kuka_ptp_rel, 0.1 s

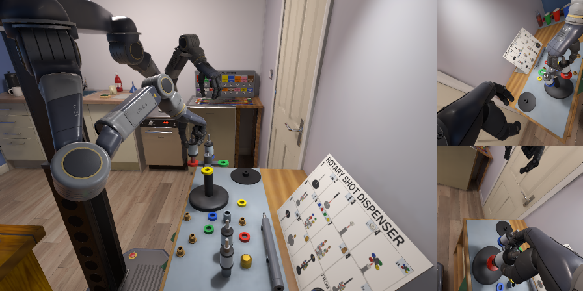R joints 49 48 -94 124 35 -76 24, 368 -34 253, 1 -1 -100, 71 70 0, 27, tips 15 25 124, 24 66 125, 6 67 125, -10 43 56, -22 41 51. L joints 64 56 -58 122 67 -95 5, 411 202 373, 0 0 -100, -83 56 0, 44, tips 15 -17 124, 24 -76 125, 6 -76 125, -10 -40 66, -22 -39 59. Torso joints 789. Base. Camera 485 -735 565, -3 91 -42, 100 4 0

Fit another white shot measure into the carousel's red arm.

R: PTP_REL {A1 0.76, A2 -0.39, A3 -0.99, A4 -0.32, A5 -0.54, A6 0.77, A7 -0.34}
R: GRIP(12.2)
